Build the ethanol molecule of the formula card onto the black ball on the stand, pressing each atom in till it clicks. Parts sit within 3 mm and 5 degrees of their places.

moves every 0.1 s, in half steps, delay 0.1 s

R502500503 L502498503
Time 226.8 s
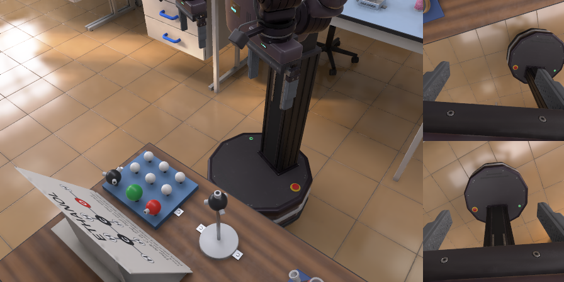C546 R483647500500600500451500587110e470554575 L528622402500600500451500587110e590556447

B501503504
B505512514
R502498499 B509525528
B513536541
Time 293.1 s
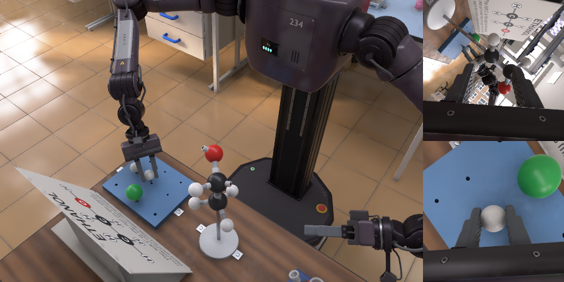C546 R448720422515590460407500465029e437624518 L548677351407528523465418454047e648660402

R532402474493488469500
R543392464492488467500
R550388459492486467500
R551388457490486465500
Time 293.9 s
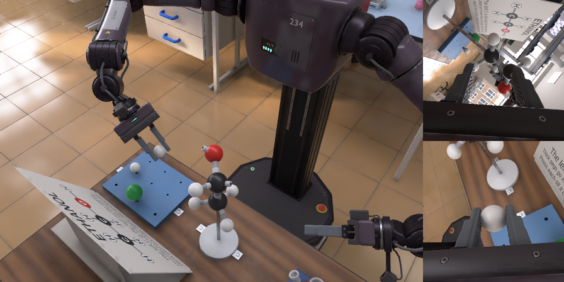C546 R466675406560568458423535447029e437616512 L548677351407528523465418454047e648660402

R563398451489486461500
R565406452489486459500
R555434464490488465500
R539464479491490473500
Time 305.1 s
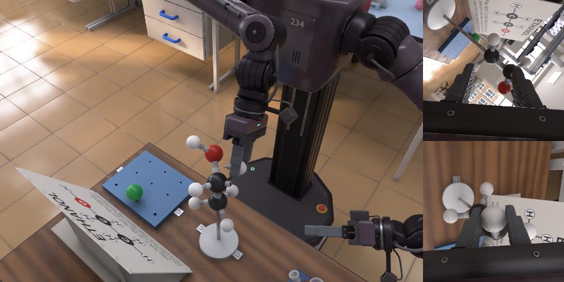C546 R512656374483587454450453428030e475581459 L548677351407528523465419454047e648660402

hold
R510504490500502500500
R521510478502504502500
R525518471
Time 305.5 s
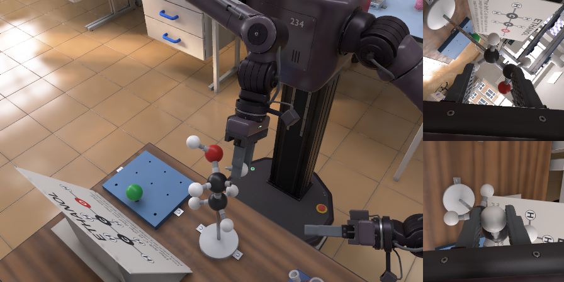C546 R513657372483588455449453428030e476581458 L548677351407528523465418454047e648660402

R524524472
R509522480
R498516490
R492510501
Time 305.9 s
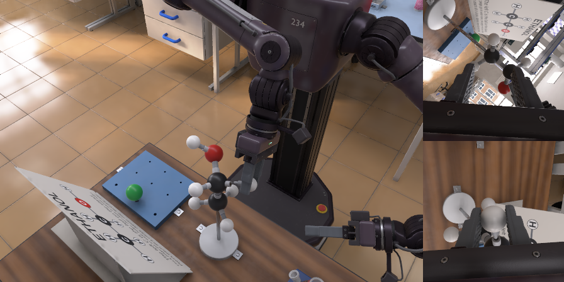C546 R517662366482588456449453428030e482585452 L548677351407528523465419454047e648660402

R489506506
R489502508
R488502510
R480506514
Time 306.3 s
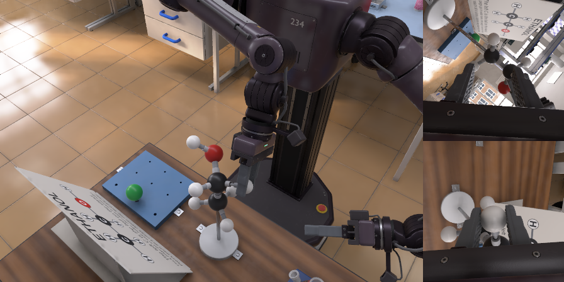C546 R515663367482588455449453428030e481586452 L548677351407528523465418454047e648660402

R474510515
R476508512
R474510515
R481508509e506500497
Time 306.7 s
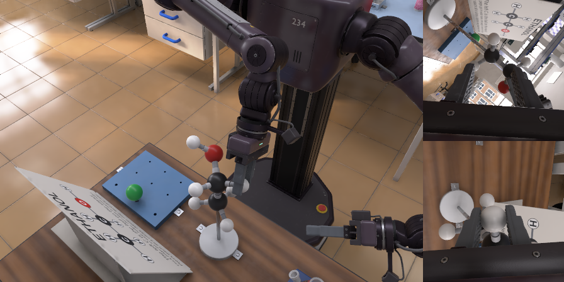C546 R513664368483587454450452428030e477586454 L549677351407527523465418454047e648659402

R493504505e519496491
R502500502
R506498499
R506498499
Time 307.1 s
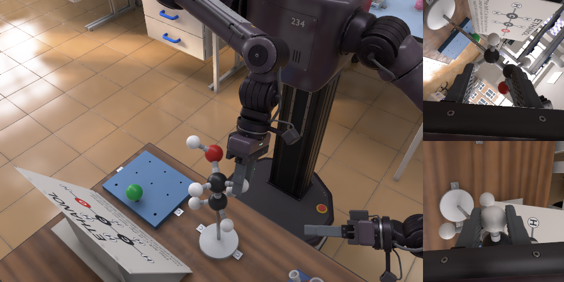C546 R513664368482588455449453428030e478585454 L548677351407528523464418454047e648659402

hold
hold
R500498502500502500518
R498498502
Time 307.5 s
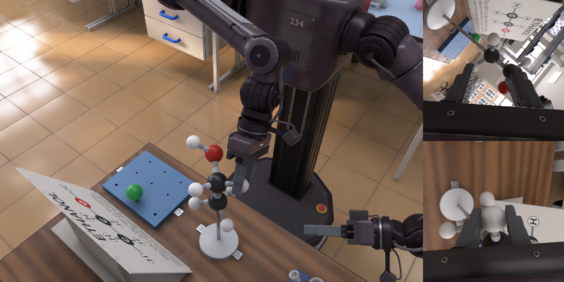C546 R513664368482588455449453428030e479585454 L548677351407528523465418454047e648659402

R498498502
hold
hold
hold
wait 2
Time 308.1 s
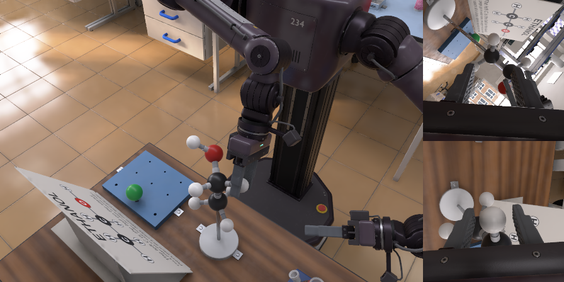C546 R513664368481588456449453428048e479585453 L548677351407528523465418454047e648659402

hold
hold
R499498504
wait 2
R501498504
hold
R501494506
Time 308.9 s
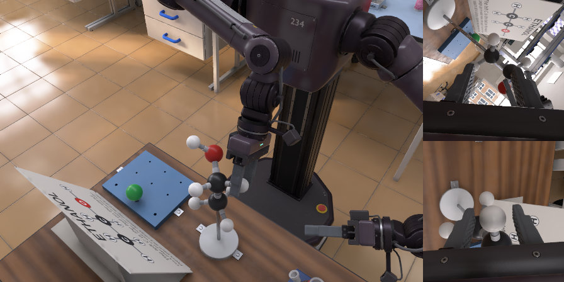C546 R513664368481588456449453428048e479585454 L548677351407528523465418454047e648659402

R507466519
R512434534e504456526
R513416540e512438536
R512408536e519434541
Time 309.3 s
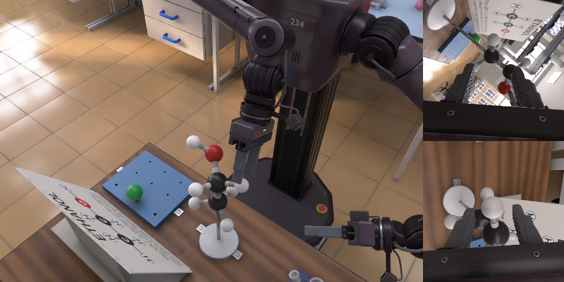C546 R514654372482588455449453428048e479580457 L548677351407528523465419454047e648659402

R511406529e524438543
R508408523e528444542
R505426517e527454536
R504448513e520470523
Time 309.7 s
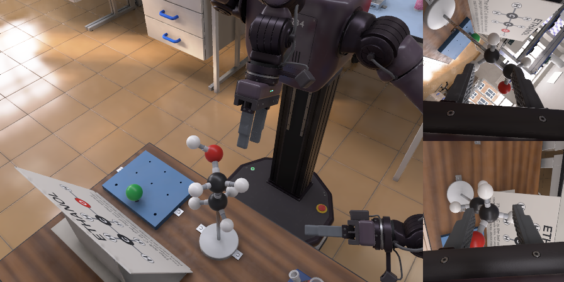C546 R517635378482588455449453428048e484566466 L548677351407528523465418454047e648660402

R502472510e510488508
Re504500501
hold
R500500502
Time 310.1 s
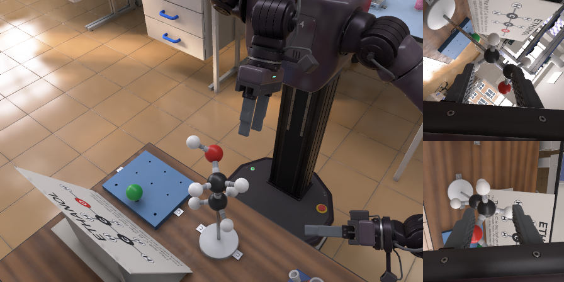C546 R517630379482588456449453428048e486562470 L548677351407528523465419454047e648660402

hold
hold
hold
hold
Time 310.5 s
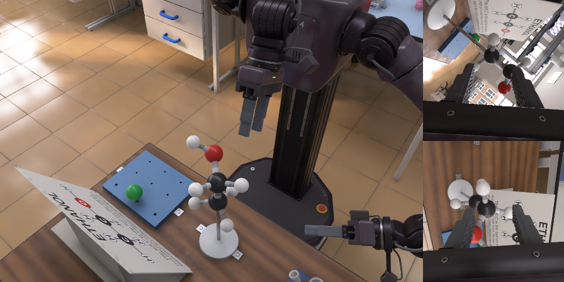C546 R517630379481588456449453428048e486562470 L548677351407528523465418454047e648660402

hold
hold
hold
hold
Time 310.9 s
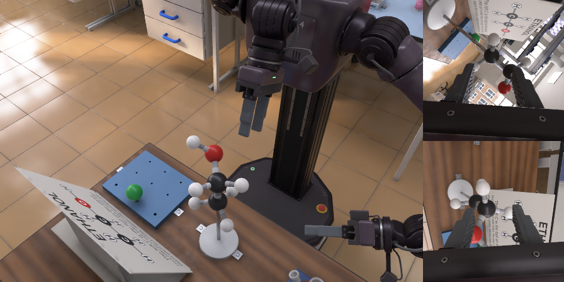C546 R517630379481588456449453428048e486562470 L548677351407528523465418454047e648660402

hold
hold
hold
hold
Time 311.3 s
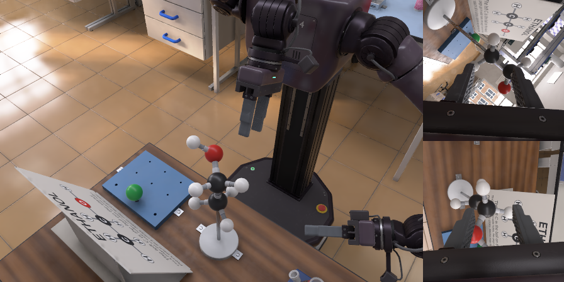C546 R517630379481588456449453428048e486562470 L548677351407528523465418454047e648660402

done
